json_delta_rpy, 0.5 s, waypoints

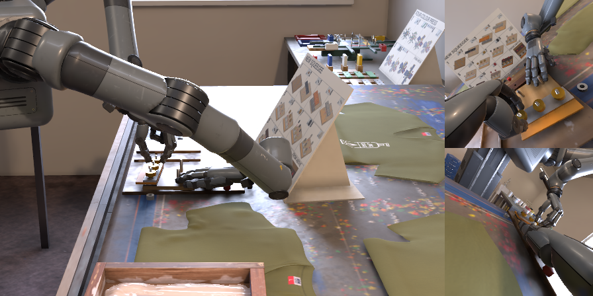R 480 -103 -23, -18 26 -95, -54 78 32, 28, tips 58 103 74, 33 143 96, 6 153 101, -22 144 97. L 398 69 55, 1 0 -100, -94 33 -1, 20, tips 16 -28 124, 25 -64 124, 6 -65 125, -14 -42 56. Base. Camera -84 -1615 657, 35 88 -32, 93 -37 0

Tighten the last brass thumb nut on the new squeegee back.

{"right": {"position": {"x": 0.0, "y": -0.4, "z": -0.4}, "rotation": {"roll": -0.2, "pitch": -0.1, "yaw": 0.0}, "thumb": {"thumb_x": 0.5, "thumb_y": -0.2, "thumb_z": -0.1}, "index": {"index_x": -0.1, "index_y": 0.1, "index_z": -0.1}, "middle": {"middle_x": 0.0, "middle_y": -1.3, "middle_z": 1.5}, "ring": {"ring_x": -0.1, "ring_y": -0.7, "ring_z": -0.4}}, "left": {"position": {"x": 0.1, "y": 0.0, "z": 8.7}, "rotation": {"roll": -0.2, "pitch": 0.7, "yaw": 64.1}, "grip": 0.27, "thumb": {"thumb_x": 0.0, "thumb_y": 3.0, "thumb_z": 0.0}, "index": {"index_x": 0.0, "index_y": -3.0, "index_z": 0.0}, "middle": {"middle_x": 0.0, "middle_y": -3.0, "middle_z": 0.0}, "ring": {"ring_x": 0.0, "ring_y": 2.0, "ring_z": 6.0}}, "base": {"forward": -0.1, "left": 0.0, "turn_left": 0.0}}
